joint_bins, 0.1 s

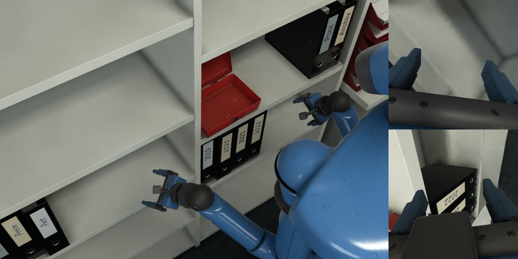R joints -1 -10 139 -3 -94 84, 454 -221 893, 57 -4 -82, -82 -12 -57, 88. L joints 32 -11 135 9 -69 -163, 462 419 927, 76 31 -56, 57 -74 36, 94. Torso joints 605. Camera -242 708 2214, 51 -33 -79, -55 -84 -1

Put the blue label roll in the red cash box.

128 128 128 128 128 128 239 128 128 128 128 128 128 255 121
